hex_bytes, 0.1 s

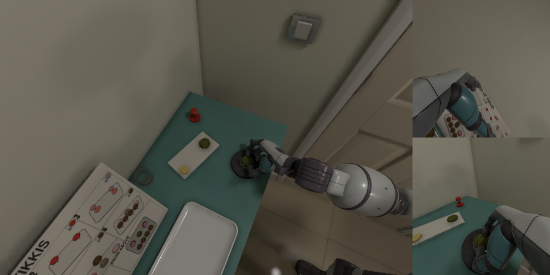R 127 740 331, -61 79 0, 0 0 100, 22, tips 24 29 134, 25 86 136, 8 56 78. L -201 517 -259, -18 -10 98, 97 14 19, 119, tips 21 13 152, 30 -130 154, 6 -130 154. Base. Camera 767, -4 86 51, 100 4 0

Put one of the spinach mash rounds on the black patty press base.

800800800800800800F1D7FC7E57F8801812801800800800800800800800800800000800800800800800800800800800800800800
